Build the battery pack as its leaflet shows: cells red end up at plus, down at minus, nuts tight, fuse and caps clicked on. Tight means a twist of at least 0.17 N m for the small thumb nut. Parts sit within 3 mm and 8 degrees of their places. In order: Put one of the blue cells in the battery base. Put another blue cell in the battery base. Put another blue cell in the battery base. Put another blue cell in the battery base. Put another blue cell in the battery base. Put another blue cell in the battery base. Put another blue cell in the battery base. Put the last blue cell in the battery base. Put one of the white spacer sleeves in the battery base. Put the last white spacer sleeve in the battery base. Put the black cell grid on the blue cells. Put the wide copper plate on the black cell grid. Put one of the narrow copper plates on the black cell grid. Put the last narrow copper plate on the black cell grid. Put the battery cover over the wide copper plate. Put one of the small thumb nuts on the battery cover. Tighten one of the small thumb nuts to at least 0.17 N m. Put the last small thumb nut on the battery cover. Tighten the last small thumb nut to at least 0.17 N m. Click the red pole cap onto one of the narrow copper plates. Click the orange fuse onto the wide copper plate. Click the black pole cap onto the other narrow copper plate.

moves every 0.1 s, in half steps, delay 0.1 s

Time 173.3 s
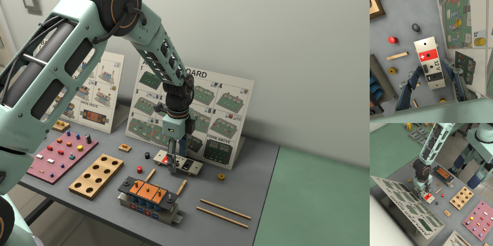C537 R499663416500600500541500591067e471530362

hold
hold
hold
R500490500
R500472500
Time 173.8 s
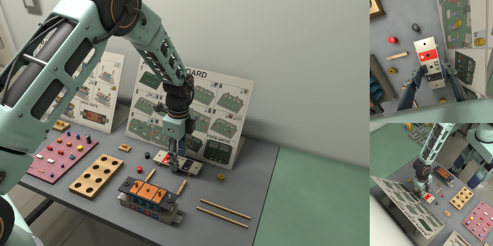C537 R499663416500600500541500591053e471530362

R498448496
R495426490e476452473
R491418480
R486422469
R479436453500500500500
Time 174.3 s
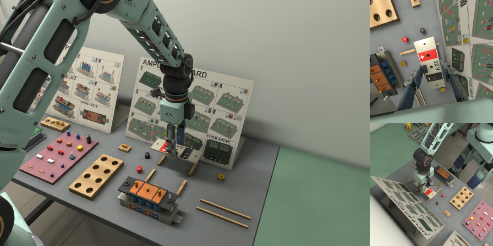C537 R497646412500600500541500591053e466520356

R470454438
R466474426
R463490420
R464500424
R468504434
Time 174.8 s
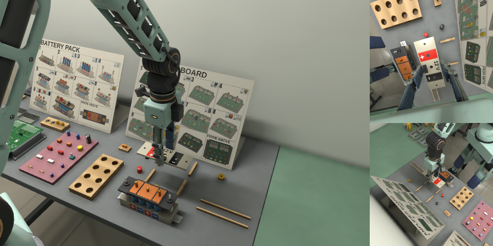C537 R489638394500600501541499591053e459506342

R477508451
R486512469
R493510482
hold
R500500500
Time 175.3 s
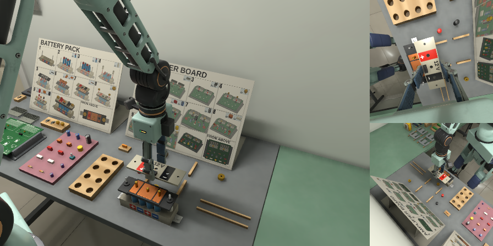C537 R484640384500600500541500591053e457502336

hold
hold
R493500486
R486500471
R482502457
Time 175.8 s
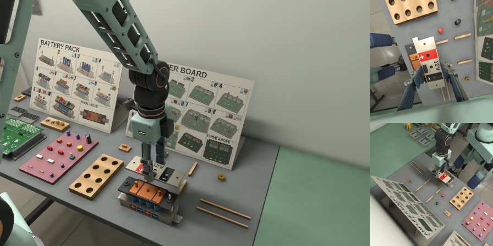C537 R483640382500600500541500591053e456502336

R479504453
R482506463
R487506475
R493504486
R500502496498500500500
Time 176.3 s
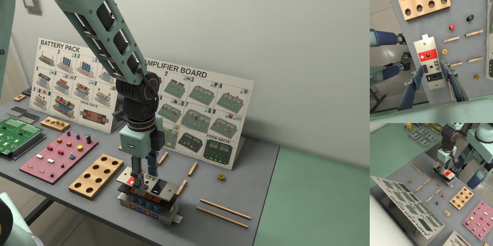C537 R479641372500600500541500591053e454499331

hold
hold
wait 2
R498502500
R498506500
R500510500
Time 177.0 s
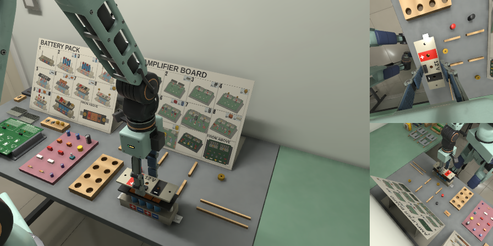C537 R479642372500600500541500591053e454499331

R500512500
R500510500
R500510500
R500510498
R500510500
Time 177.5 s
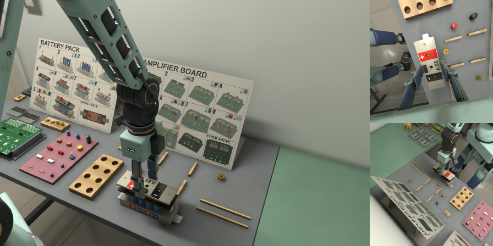C537 R479645372500600500541500591053e456500333

R500508500
R500508500
R500508500
R500508500
R500508500
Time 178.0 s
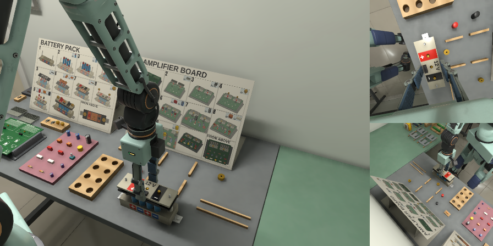C537 R479647372500600500541500591053e457501335

R500506500
hold
hold
R500504500500500500510
R500504500500500500509
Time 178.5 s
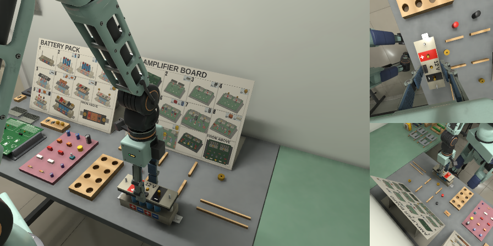C537 R479648372500600500541500591053e457502336

R500502500
hold
R500496500
R502486500
R506474504500500500470
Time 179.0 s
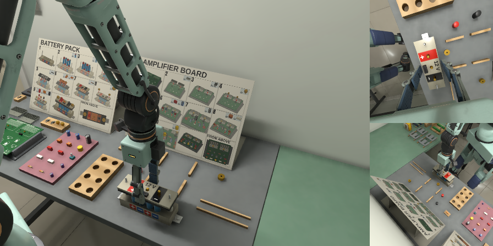C537 R479648372500600500541500591062e458502336

R525472513
R545478523
R568484534e521514513
R580488542
R589494545
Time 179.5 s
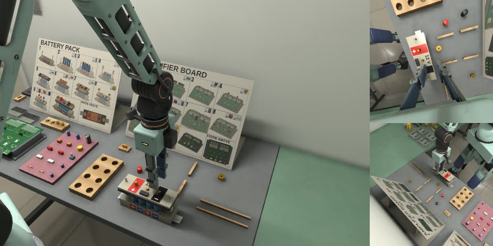C537 R488642377500600500541500591032e459502334

R591498545
R591502545
R591504545
R589512543
R587520543502500498500
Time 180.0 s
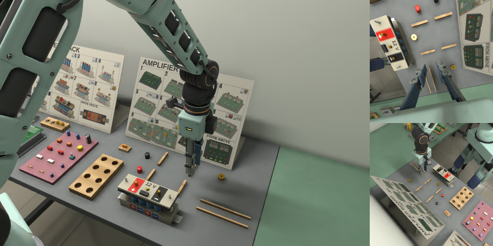C537 R513641390499600499541501591032e472512341

R580534540
R570546534
R549556525
R531558516
R515548509
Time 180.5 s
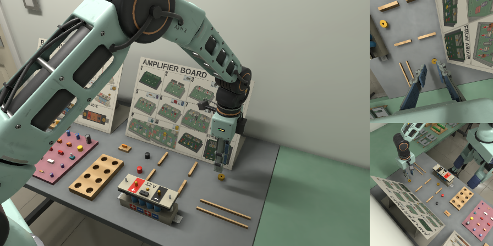C537 R533651399499600499541501591032e485529349

R504532504
R500516500
hold
R500500500
hold
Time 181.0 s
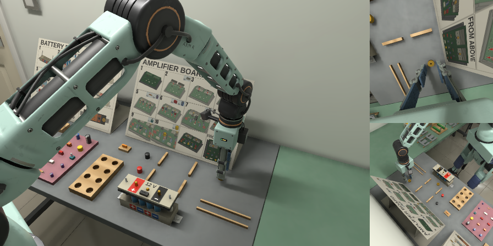C537 R535659401500600500541500591032e488534351

R498504500
R496516500
R494526500
R494528500e499514512
R498524500500500500477
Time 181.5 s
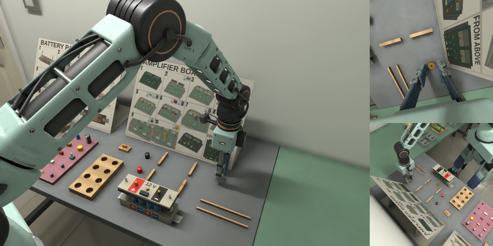C537 R534663401500600500541500591032e488535352

hold
hold
R500500500
hold
hold
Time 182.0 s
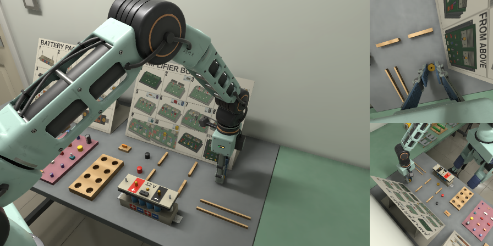C537 R534665401500600500541500591021e488537354

R500494500
R498476500500498500500
R496452498500494500500
R484426495500484500500
R469414492500472500500
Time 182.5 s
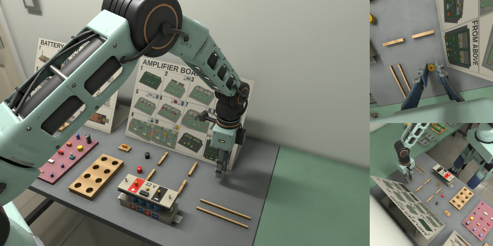C537 R533658400500600500538500593021e487534352

R445416483500462500500
R425428478500452502500
R404446473498442502500
R392464468498436502500
R384480464498432500500
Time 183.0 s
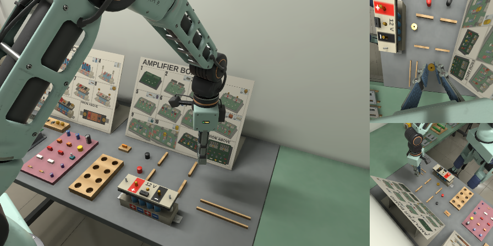C537 R514639395501600501495499600021e476514341

R382490465498432502500
R382498467498434502500e452462473
R386500466498440502500e455468479
R390502468500448502500e459474478
R402504469500458502500
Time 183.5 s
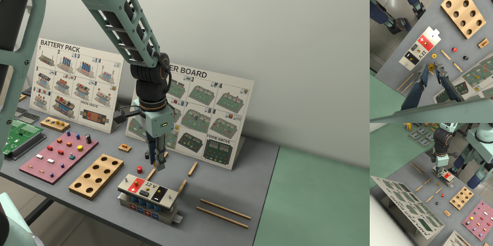C537 R482637385501600500439500579021e462502332

R418506475498470502500
R435508482498480502500
R459510488500488502500
R480512493500494502500
R492508498
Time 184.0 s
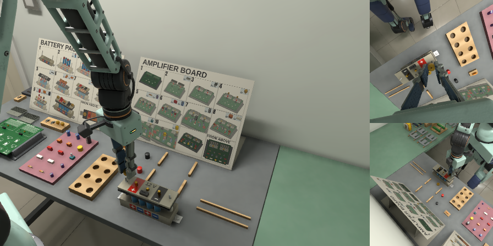C537 R465639380501600501423500564021e455498329

hold
hold
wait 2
R500502498
R500504498
R498508498
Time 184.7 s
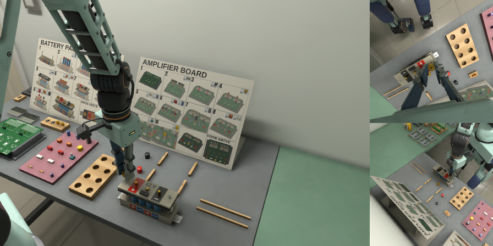C537 R464640379500600500423500563021e455499330

R496510498
R498510498
R500510500
R502510500
R502510500
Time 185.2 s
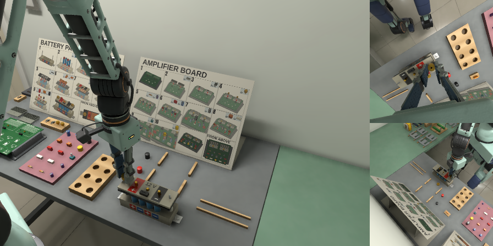C537 R464643379500600500423500563021e456500331

R500510500
R500510500
R500506500500500498500
R500500500500500500500
hold
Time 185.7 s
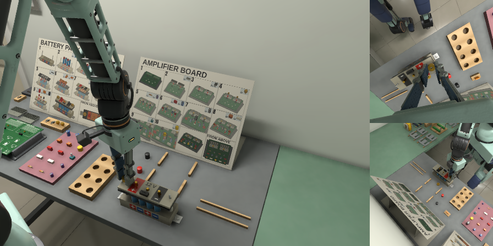C537 R464645379500600500423500563021e457501333

hold
hold
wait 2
R502500500500546498500
R502500500500592498500
R502500498500610500500
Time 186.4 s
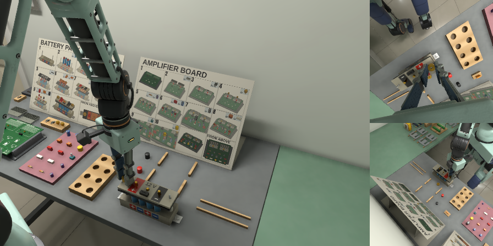C537 R464645379500600500432500573021e456501334

R502500498500612500500
R502500498498610498500
R502500498498610498500
R504500498498610500500
R504500496498612500500
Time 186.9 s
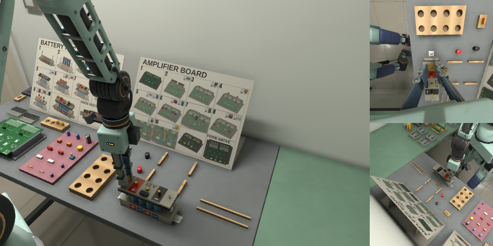C537 R463645380500600500527499596021e449500337

R504500496498612498500
R502500496498610498500e467502516
R502500496498610500500
R502500496498610500500
R502500496498610500500
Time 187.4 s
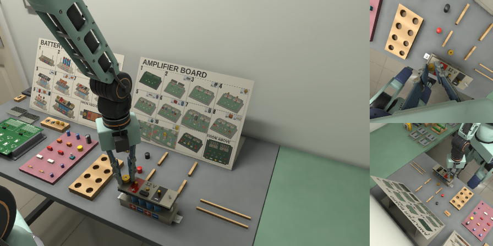C537 R463645380500600501597500525021e442500340

R502500496498610500500
R502500496498612500500
R502500496498610500500
R502500496498610500500e463506514
R502500496498610498500
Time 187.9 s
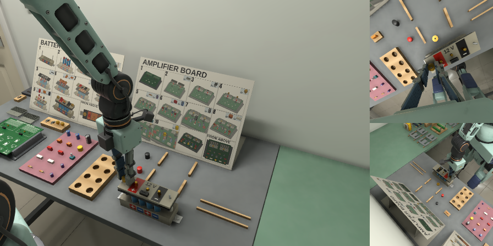C537 R464645380499600501571501429021e436501343

R502500496500612498500
R502500496500610498500
R502500496498610498500
R502500496498610498500
R502500498500610498500
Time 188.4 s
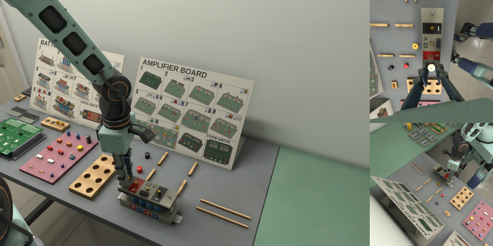C537 R464645379500600501476501403021e426503346

R502500498500602498500
R502500498500566498500
R504500498500522498500
hold
hold
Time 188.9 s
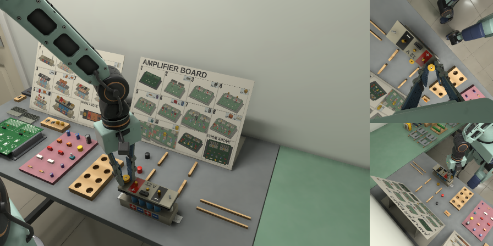C537 R463645379500600501419500442021e420506349

R502500500
R500500500500500500510
R500500500500500500505
hold
hold
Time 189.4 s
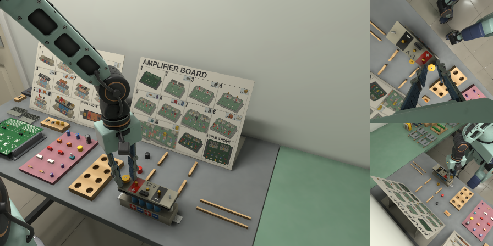C537 R463645379500600501419500442027e420506349

R500498500500496500500
R500488500500484500500
R498482500500466500500e499488484
R500486500500432500500
R500496500498400500500
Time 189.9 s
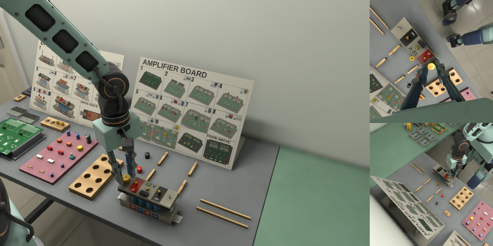C537 R463643379500600501432501427026e420504347

R502500500500390500500
R500500500500386500500
R500498500500386500500
R498498500498386502500
R500500500498384502500
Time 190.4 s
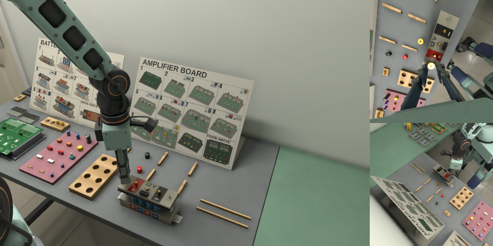C537 R463642379500600501529500404026e429501342

R500500500500384502500e526496491
R500500500500386502500
R498500500500386500500
R500500500500388500500
R500500498500388502500
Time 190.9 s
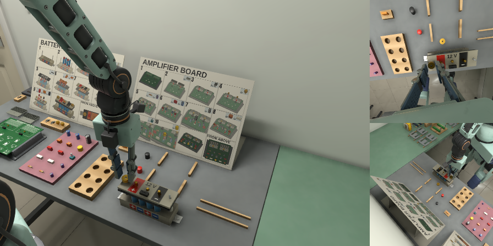C537 R463642379500600500598500482026e436499340

R500500500500386502500
R502498500500384500500
R500498500500384500500
R500500500500386502500
R500500500500388502500e518500491
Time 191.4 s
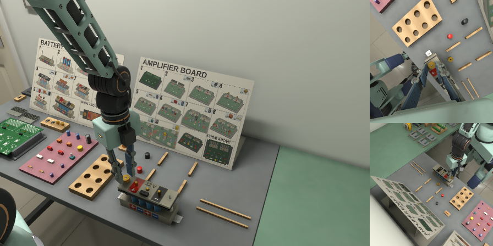C537 R463642379500600499562500578026e444499336

R500500500500386500500
R500500500502384500500
R500500500502386502500
R500500500500386502500
R500500500500392500500
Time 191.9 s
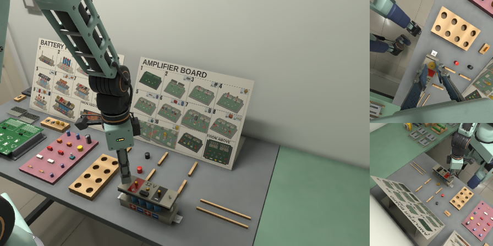C537 R464642379500600500460500592026e450499333

R500506500502410500500
R500512498500436500500
R500512500500466500500
R500510502500490500484
R498506500
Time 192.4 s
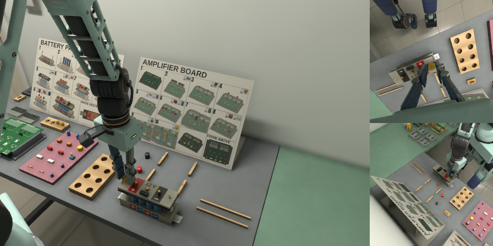C537 R464644379501600500414500552026e456500333

hold
hold
hold
hold
R500500500500508500500
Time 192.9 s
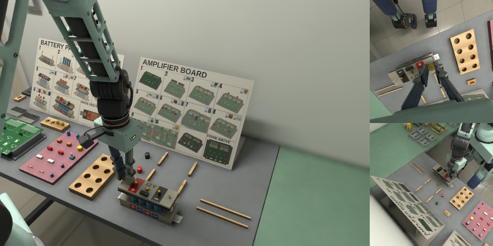C537 R464645379501600500415500552020e456500333

R502500500500548500500
R502500500500590500500e473496512
R502500500500608500500
R502500500500612498500
R502500498498612498500
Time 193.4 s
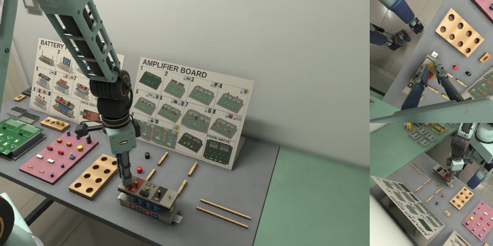C537 R463645379500600500464500593020e452500335

R502500498498614500500
R502500498498614500500
R502500498498612498500
R502500498498612498500
R502500496498610498500e469502516
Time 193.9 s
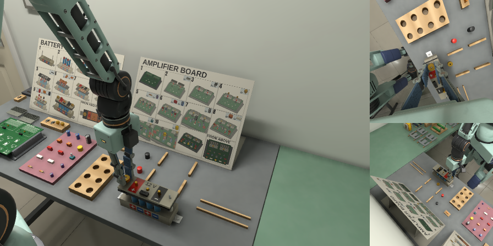C537 R463645380500600500564500577020e445500338

R502500496498612500500
R502500496498612500500
R500500496498614498500
R500500496498612498500
R500500496498612500500e465506514
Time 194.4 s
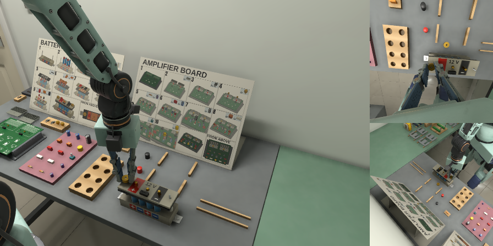C537 R463645380500600500598500482020e438500341

R500500496500612500500
R500500496500614500500
R500500496498612500500
R498500498498610500500
R498500498498610498500
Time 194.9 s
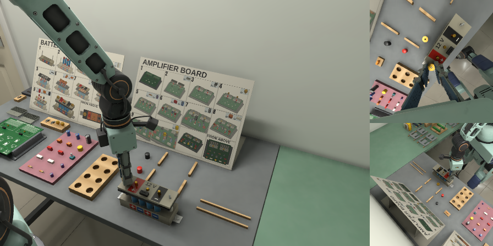C537 R464645380499600501533501405020e430502345

R498500498500612498500
R498500498500612500500e457516518
R498500498500612500500
R498500500500612498500
R498500500500612498500
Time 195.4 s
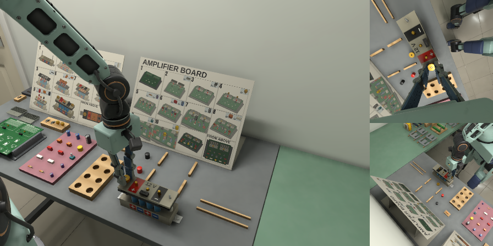C537 R463645379500600501433501426020e419506349

R500500500500602500500
R500500500500566500500
hold
hold
hold
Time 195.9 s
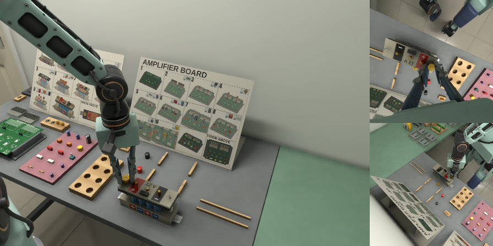C537 R463645379500600501403500476020e412509352

R500500500500500500510
R500500500500500500506
hold
hold
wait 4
R500494500500492500500
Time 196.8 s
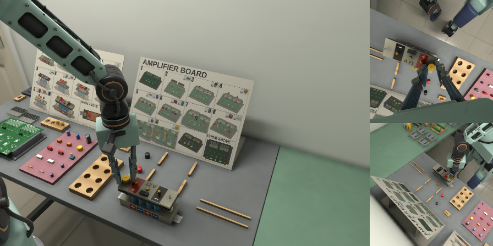C537 R463645379500600501403500476026e412509352

R500484500500478500500
R500482500500450500500
R500490500500414500500e525480481
R500498500500394500500
R500500500498386500500
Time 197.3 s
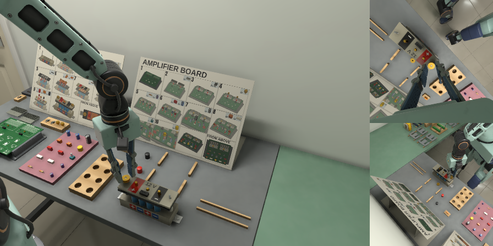C537 R463642379500600501425501433026e415506348

R500500500500386500500
R500500500500388502500
R500500500500388502500
R500500500500386500500
R500500500500388500500e527494488
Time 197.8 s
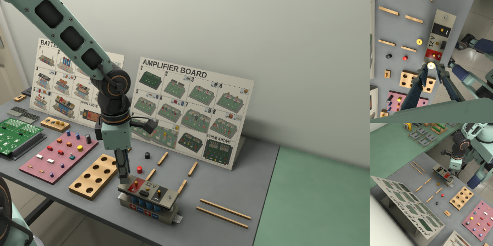C537 R463642379500600501522501402026e426501344

R500500500498386500500
R500500500500388502500
R500500500500386502500
R500500500500388500500
R500500500500386500500
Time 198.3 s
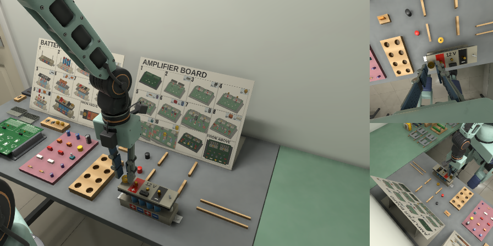C537 R463642379500600500596500474026e434500340

R500500500500388502500e522498491
R500500500500388502500
R500500500500386500500
R500500498500386500500
R500500498500386500500
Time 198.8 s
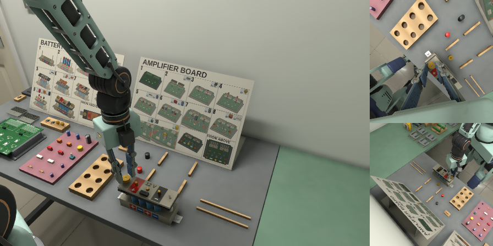C537 R464642379500600500569500573026e441499337

R500500500500388500500
R500500502500386500500
R500500500500388502500e522500491
R500500500500386502500
R500500500502386502500
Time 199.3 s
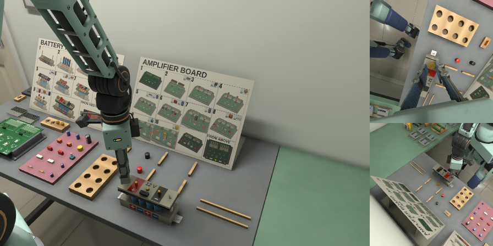C537 R464642379501600500470501595026e447499335

R502504500502400500500
R500508500500424500500
R498512500500454500500
R500512500500480500500
R500510500500494500484
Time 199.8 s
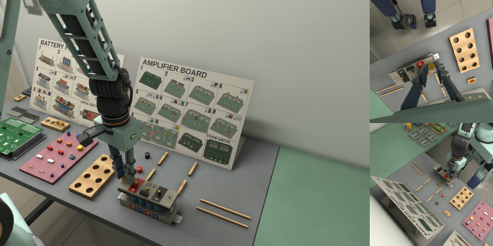C537 R464644379501600500415500552026e453500333

R500504500
R500500500
R500500500500502500500
hold
hold
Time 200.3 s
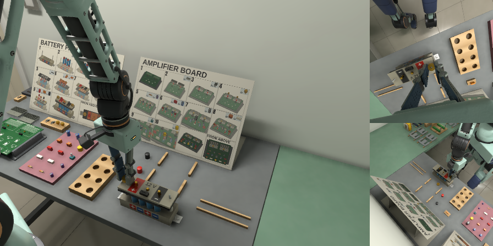C537 R464645379501600500415500552020e454500334

R502500500500526500500
R502500500500570500500
R502500498500602500500e471496514
R502500498500612500500
R502500498498612500500
